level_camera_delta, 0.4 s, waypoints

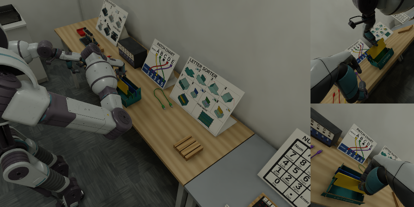R -222 880 1107, 12 99 -8, 89 -7 45, 0, tips 22 47 153, 26 64 155, 9 56 79. L -470 891 1199, 30 95 7, -92 30 -23, 16, tips 24 -32 133, 25 -84 135, 9 -54 93. Base. Camera 1052, 0 70 71, 100 0 0

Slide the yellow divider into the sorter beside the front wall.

R504532499503503494500t503512496i501488496m500500500 L501499499500500500501t500500501i500500500m500500500 B500500500
